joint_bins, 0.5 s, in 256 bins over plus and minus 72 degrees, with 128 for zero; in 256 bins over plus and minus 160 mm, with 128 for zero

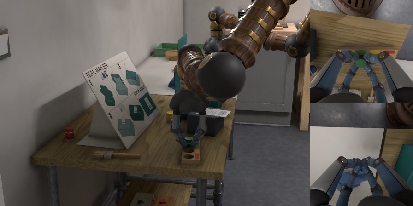R joints 42 32 -40 86 22 -111 -69, 699 -404 96, 0 0 -100, 33 94 0, 6, tips 0 -14 178, 12 -1 178, 1 11 178, -11 -2 178. L joints 89 56 -125 130 43 -89 39, 400 297 44, 0 0 -100, -98 22 0, 27, tips 0 22 179, 24 0 179, 0 -24 179, -23 0 179. Torso joints 452. Base. Camera -351 1472 600, 58 -76 -29, -80 -60 -2

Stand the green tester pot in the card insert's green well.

128 128 128 128 128 128 128 0 128 128 128 128 128 128 128 128 128 128 128 128 128 128 128 128 128 128 128 58 128 143 131 145 128 131 128 110 132 111 128 132 128 128 128 128
